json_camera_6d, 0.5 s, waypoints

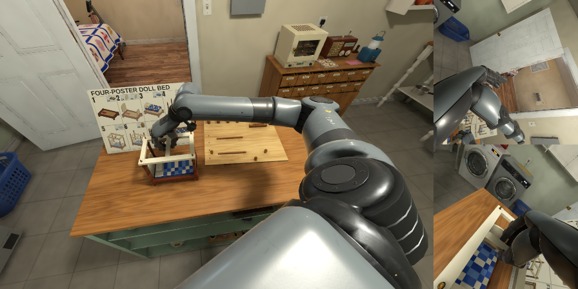R -186 6 625, -2 64 77, -98 13 -13, 15, tips 16 30 124, 25 62 124, 6 61 124, -14 42 56. L -335 -103 126, 25 -82 52, 88 -4 -47, 96, tips 17 13 122, 29 -106 123, 6 -107 125, -18 -107 121. Base. Head -33 50. Camera 660, 0 -65 -76
{"right": {"position": [-0.186, 0.006, 0.625], "rotation": [0.179, 0.760, -0.625, -0.984, 0.128, -0.126], "gripper": 0.015, "thumb": [0.016, 0.030, 0.124], "index": [0.025, 0.062, 0.124], "middle": [0.006, 0.061, 0.124], "ring": [-0.014, 0.042, 0.056]}, "left": {"position": [-0.335, -0.103, 0.126], "rotation": [-0.405, -0.576, -0.710, 0.880, -0.037, -0.473], "gripper": 0.096, "thumb": [0.017, 0.013, 0.122], "index": [0.029, -0.106, 0.123], "middle": [0.006, -0.107, 0.125], "ring": [-0.018, -0.107, 0.121]}, "base": [0.000, 0.000, 0.000], "head": [-0.572, 0.868]}

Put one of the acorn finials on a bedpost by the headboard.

{"right": {"position": [-0.163, -0.023, 0.600], "rotation": [0.179, 0.760, -0.625, -0.984, 0.128, -0.127], "gripper": 0.031, "thumb": [0.016, 0.023, 0.124], "index": [0.026, 0.071, 0.124], "middle": [0.006, 0.071, 0.124], "ring": [-0.013, 0.040, 0.064]}, "left": {"position": [-0.334, -0.103, 0.126], "rotation": [-0.406, -0.576, -0.710, 0.880, -0.037, -0.473], "gripper": 0.096, "thumb": [0.017, 0.013, 0.122], "index": [0.029, -0.106, 0.123], "middle": [0.006, -0.107, 0.125], "ring": [-0.018, -0.107, 0.121]}, "base": [0.000, 0.000, 0.000], "head": [-0.569, 0.868]}
